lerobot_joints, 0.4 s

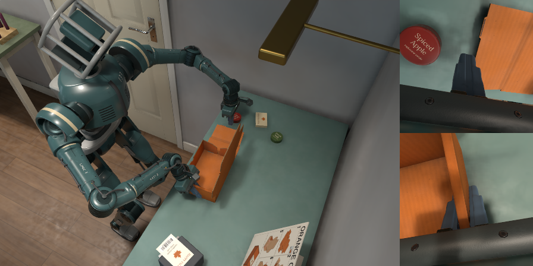R joints 73 28 -97 101 40 -70 80, 520 -69 825, 53 4 -85, 7 -100 -1, 9. L joints 47 55 -49 95 69 -89 33, 481 328 844, 8 -7 -99, 6 -100 7, 0. Torso joints 377. Base. Camera 867 -659 2061, -31 55 -78, 89 46 -3
{"right_j1.pos": 72.7, "right_j2.pos": 27.9, "right_j3.pos": -96.6, "right_j4.pos": 100.7, "right_j5.pos": 40.0, "right_j6.pos": -70.4, "right_j7.pos": 80.5, "right_grip.pos": 9, "left_j1.pos": 47.0, "left_j2.pos": 55.2, "left_j3.pos": -49.3, "left_j4.pos": 94.5, "left_j5.pos": 68.6, "left_j6.pos": -89.2, "left_j7.pos": 33.4, "left_grip.pos": 0, "t1.pos": 377.0, "forward.pos": 0.0, "left.pos": 0.0, "turn_left.pos": 0.0}

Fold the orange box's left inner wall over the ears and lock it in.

{"right_j1.pos": 71.6, "right_j2.pos": 27.8, "right_j3.pos": -97.5, "right_j4.pos": 100.1, "right_j5.pos": 38.1, "right_j6.pos": -69.2, "right_j7.pos": 81.4, "right_grip.pos": 8, "left_j1.pos": 44.0, "left_j2.pos": 54.5, "left_j3.pos": -48.3, "left_j4.pos": 92.0, "left_j5.pos": 70.8, "left_j6.pos": -84.6, "left_j7.pos": 30.4, "left_grip.pos": 0, "t1.pos": 376.3, "forward.pos": 0.1, "left.pos": 0.1, "turn_left.pos": 0.0}
